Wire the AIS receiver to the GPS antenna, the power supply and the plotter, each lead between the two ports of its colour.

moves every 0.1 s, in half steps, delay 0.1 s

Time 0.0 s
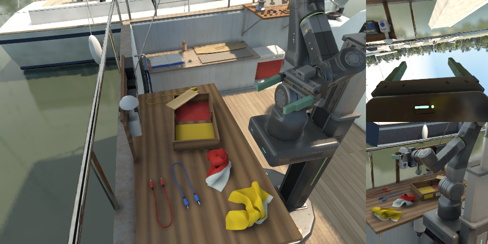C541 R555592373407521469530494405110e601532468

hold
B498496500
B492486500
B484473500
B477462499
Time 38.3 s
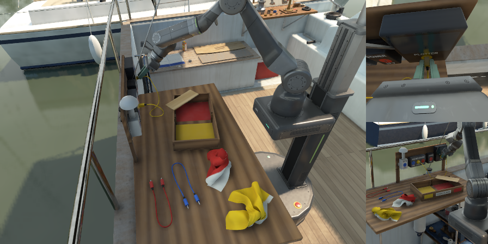C541 R437650514430570487481499598014e548556490

hold
hold
hold
R502498499
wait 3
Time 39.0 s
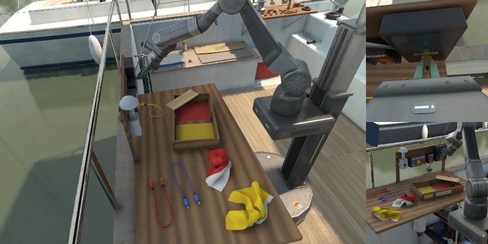C541 R437650514429570487481499598014e549556490

hold
hold
hold
hold
hold
R504498498500500500518
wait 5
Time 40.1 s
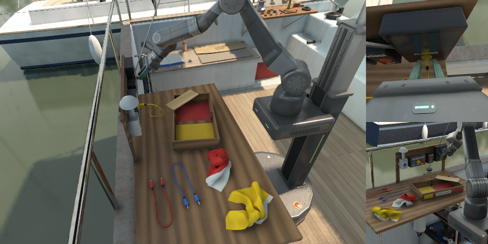C541 R437650514429570487481499598032e549556490

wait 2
R509476500
R520454499
R535438489500504500500
R547436474499510498500
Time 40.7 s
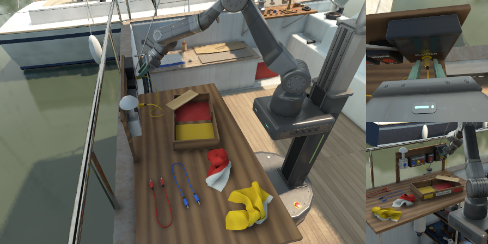C541 R439644514429570487482499598032e554551488

R557452444501518497500
R561474422502526495500
R557488419502528495500
R550494427500524496500
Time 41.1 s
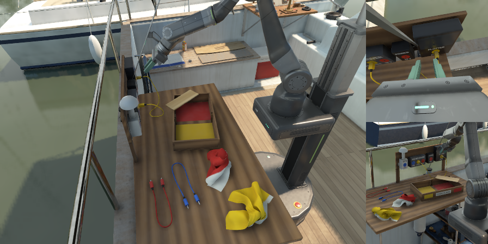C541 R451635502430572498497499600032e567541476

R547496433498522496500
R547496433498522496500
R546494432498522496500
R548496426500526496500
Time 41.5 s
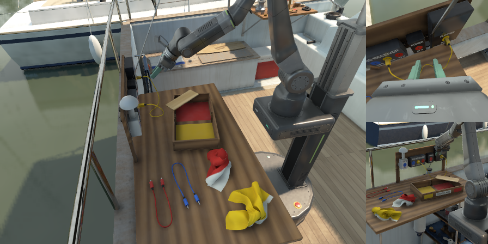C541 R462635487433574509514500599032e575536468

R553496415500530496500
R554498403497532495500
R547500399495532496500
R542504398495532496500
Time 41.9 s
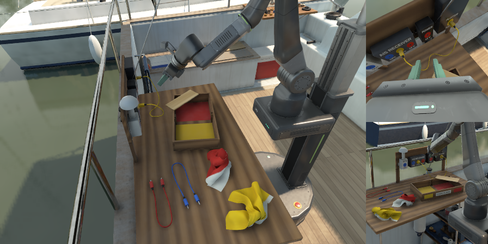C541 R473634467440577523535499594032e580535459

R534506395497532495500
R526508392497534495500
R519510392495534496500
R513514390495532494500
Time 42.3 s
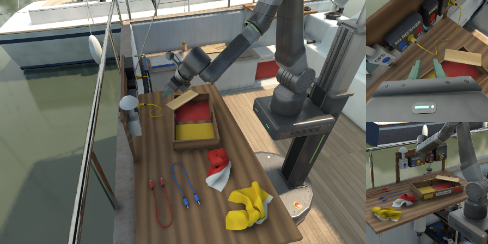C541 R479636444450579536558500582032e578538446

R505516392495530494500
R498518391495530496500
R492520392494530496500
R486522393494530496500
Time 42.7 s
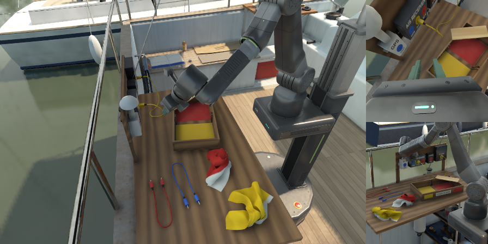C541 R480640419463582543575500566032e570548430

R482522395495530498500
R482522395495530498500
R482524395495528498500
R483536401495526498500
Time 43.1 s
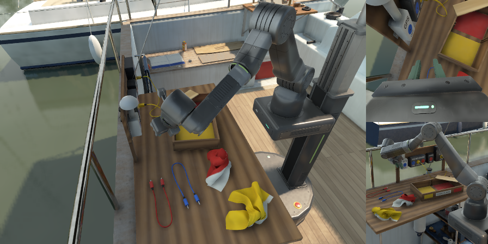C541 R476645395475585547588500547032e560565413

R485552409495526498500
R486570429495522498500
R490588454496514500500
R494590479498506501500
